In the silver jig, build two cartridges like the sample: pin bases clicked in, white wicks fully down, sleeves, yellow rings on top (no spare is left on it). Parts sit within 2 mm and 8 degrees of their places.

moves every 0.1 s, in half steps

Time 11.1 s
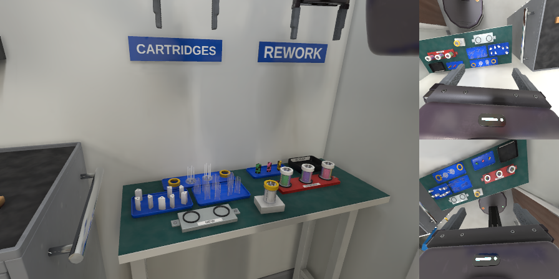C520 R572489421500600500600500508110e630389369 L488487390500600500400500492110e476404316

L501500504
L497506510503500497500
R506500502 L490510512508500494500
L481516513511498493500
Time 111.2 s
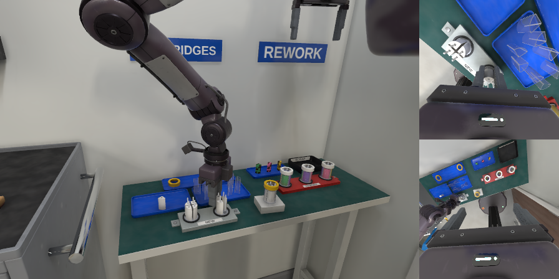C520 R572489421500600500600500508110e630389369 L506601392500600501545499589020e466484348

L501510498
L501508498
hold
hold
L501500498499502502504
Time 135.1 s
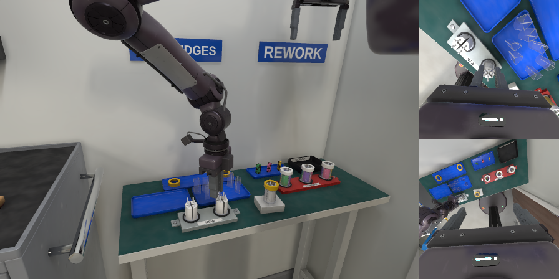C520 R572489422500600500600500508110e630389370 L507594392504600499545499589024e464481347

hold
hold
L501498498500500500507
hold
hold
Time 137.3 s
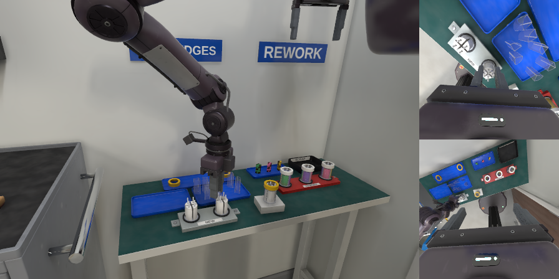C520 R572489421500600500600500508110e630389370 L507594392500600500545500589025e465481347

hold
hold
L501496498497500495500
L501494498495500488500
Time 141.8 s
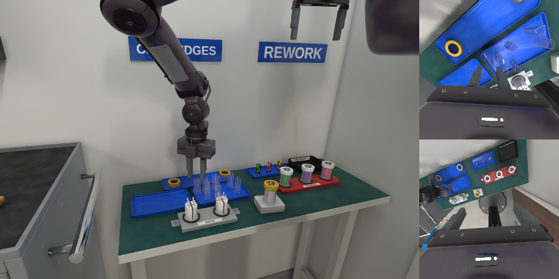C520 R572489421500600500600500508110e630389369 L491594415500600500594500465032e469478360

L501512498
L503512497
L504508499
hold
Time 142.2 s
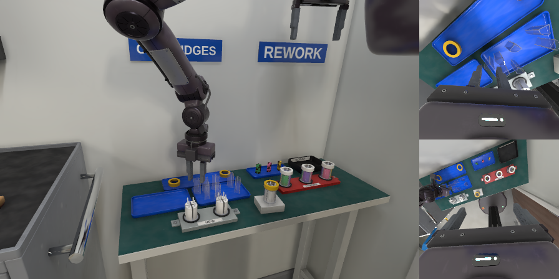C520 R572489422500600500600500508110e630389369 L491597415500600500594500465032e470480360

hold
L501498496500500500497
hold
hold
hold
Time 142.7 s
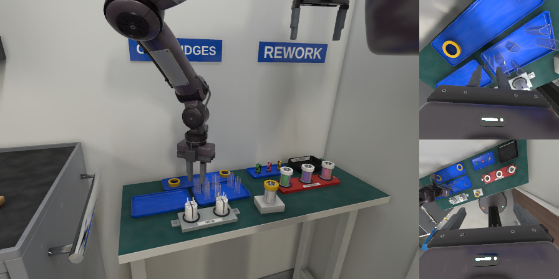C520 R572489421500600500600500508110e630389369 L491597415500600500594500465032e470480360

hold
L503496499501500503497
hold
L501498498500500500497
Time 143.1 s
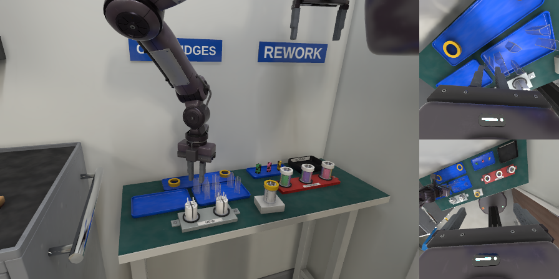C520 R572489422500600500600500508110e630389369 L491597415499600500594501465026e470480360

hold
hold
hold
hold
L503478497
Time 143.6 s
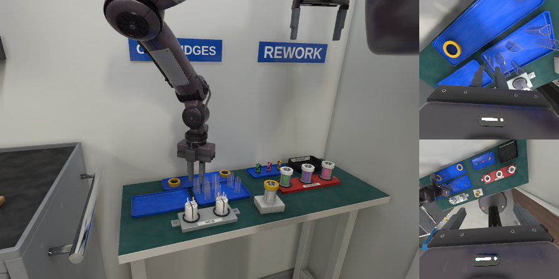C520 R572489422500600500600500508110e630389369 L491596414500600500594500465025e470480360

L503452497
L503422499
L502406492
L499420464504504501500
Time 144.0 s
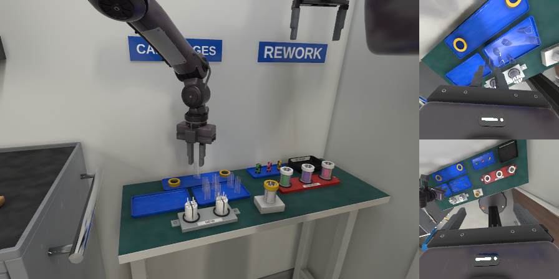C520 R572489422500600500600500508110e630389369 L491579413500600501593501465025e465473356

L496446432508510502500
L493472408511512505500
L492492397513512506500
L493500395511512504500
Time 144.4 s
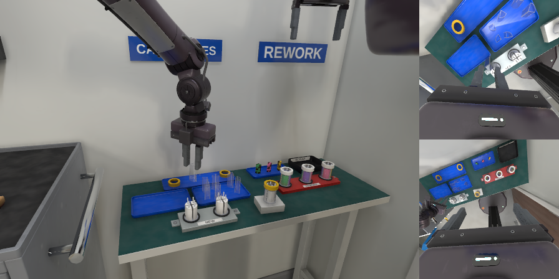C520 R572489421500600500600500508110e630389369 L489574393496599510590508457025e458465337

L495500402511512504500
L496506419510510503500
L498514439508506502500
L500518466506504500500
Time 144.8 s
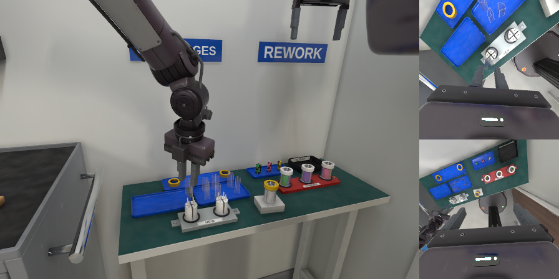C520 R572489421500600500600500508110e630389370 L488577377495598517587513452024e456458322

L500520487
hold
L503502499
hold
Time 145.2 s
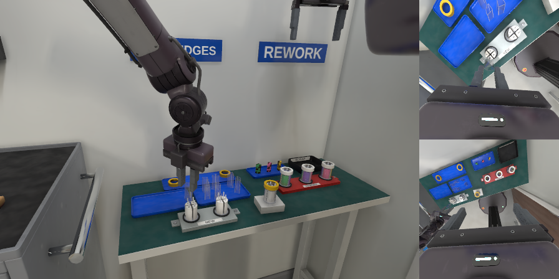C520 R572489422500600500600500508110e630389370 L488579377496598517586512451024e456458321

hold
hold
hold
L501500498
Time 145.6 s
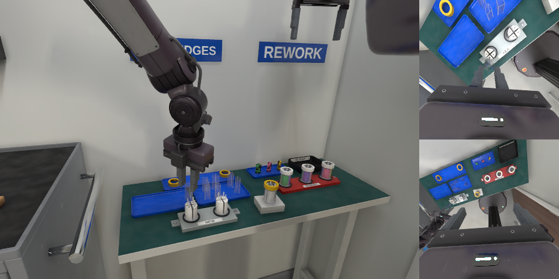C520 R572489421500600500600500508110e630389370 L488579376496598517587512451024e456458321

hold
hold
L503502499
L504506499499500502500
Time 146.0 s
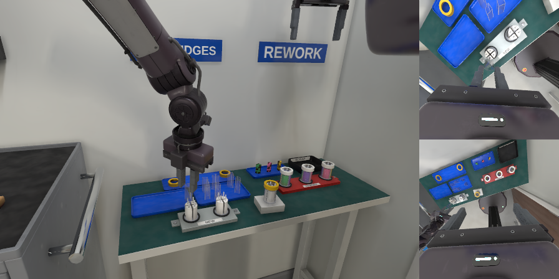C520 R572489421500600500600500508110e630389370 L488580376496598517587512451024e456458321

L504508499
L503508499
L503508499
L503508499
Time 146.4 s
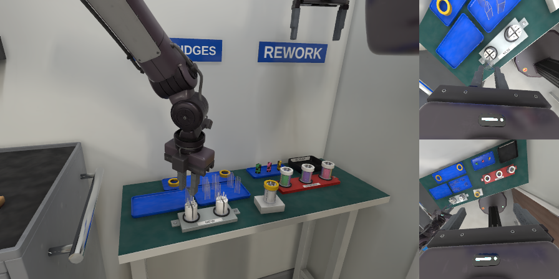C520 R572489422500600500600500508110e630389370 L489582377495598517586513451024e456459323

L503508499
L503508499
L503508499498500499500
L503506499
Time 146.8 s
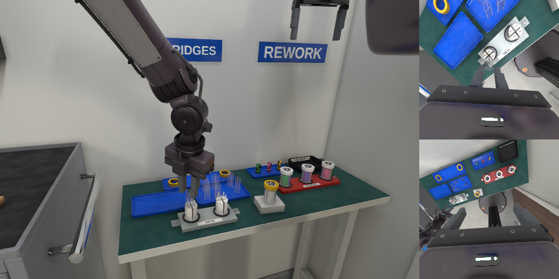C520 R572489421500600500600500508110e630389370 L489584377495599516586512451024e456461325

L503504499
hold
L501500498
L497500501
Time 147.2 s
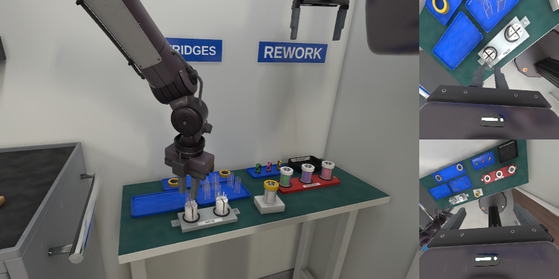C520 R572489421500600500600500508110e630389370 L488585377495599516587512451024e456461325

L497500501500496500500
L502500501500494500500
L504502501496494499500
L501504503490494497500
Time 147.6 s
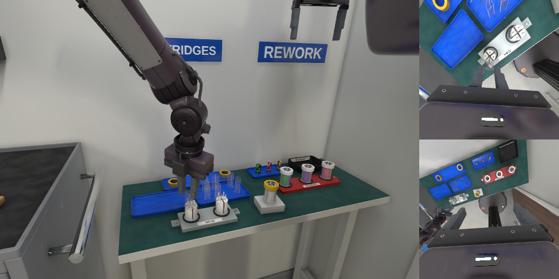C520 R572489421500600500600500508110e630389370 L488585377496599513589510455024e456462326

L501504503490496497500
L502502501492500500500
L500502500492500500500
L502502501492500498500
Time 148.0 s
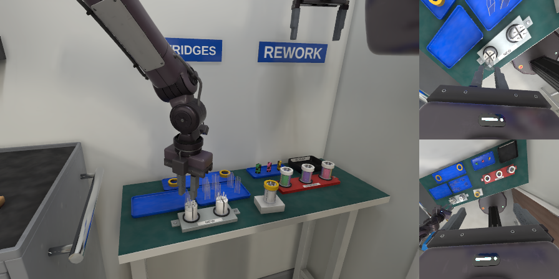C520 R572489422500600500600500508110e630389370 L488586378497600507589505455024e457464330

L502502501492500498500
L502504501492502498500
L501504503492502498500
L499504502494500498500
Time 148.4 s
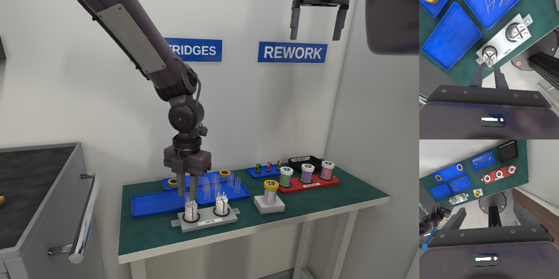C520 R572489421500600500600500508110e630389370 L488587379499600501589501454024e457466333

L502506501e502500515
L501508496501500498500
L501508498
L501510496503500499500
